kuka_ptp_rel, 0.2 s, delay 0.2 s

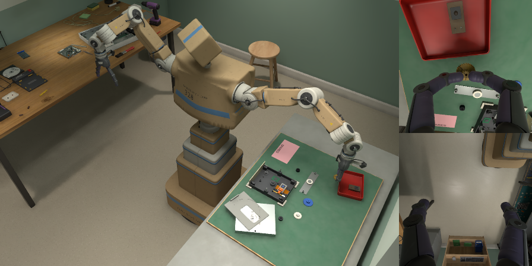R joints -3 146 9 96 -78 55 21, 309 -468 268, 0 0 -100, 0 100 0, 126, tips 0 -74 146, 0 74 147. L joints 15 120 -73 61 -46 53 -107, 52 773 83, 1 -1 -100, 97 22 0, 7, tips 0 13 130, 0 -11 130. Torso joints 391. Base. Camera 1236 888 1386, -56 -44 -70, -60 80 -2

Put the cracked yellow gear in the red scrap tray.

R: PTP_REL {A1 0.00, A2 -0.04, A3 -0.07, A4 -0.03, A5 0.01, A6 -0.02, A7 -0.07}
L: PTP_REL {A1 -0.63, A2 -2.62, A3 -0.82, A4 -3.09, A5 1.70, A6 0.86, A7 0.80}
L: GRIP(3.1)
